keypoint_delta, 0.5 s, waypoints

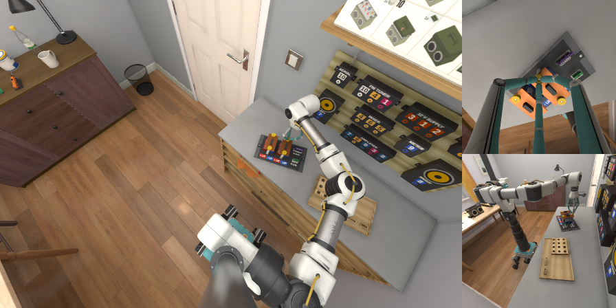R 332 936 512, 0 100 0, -6 0 -100, 8, tips 0 -11 199, 9 5 200, -9 5 200. Base. Camera 1045, 0 92 40, 100 0 0

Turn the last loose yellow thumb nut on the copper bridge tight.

R501507500518500497481500502t500500500i500500499m500500500 B500500500
